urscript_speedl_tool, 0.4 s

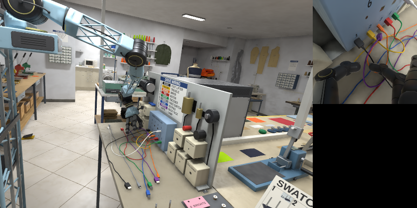R -70 506 1231, 49 81 -32, -35 -15 -92, 20, tips 0 -23 158, 30 125 157, 0 20 160, -30 124 157. Base. Camera 565, 3 24 97, 99 -11 0

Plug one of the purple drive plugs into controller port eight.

speedl(in_tool([0.000, 0.000, 0.000, 0.00, 0.00, 0.00]), a=5)
rq_move(244)
set_thumb([0.000, 0.009, 0.000])
set_index([0.000, 0.000, 0.000])
set_middle([0.000, -0.016, 0.000])
set_ring([0.000, 0.000, 0.000])
set_base([0.000, 0.000, 0.000])
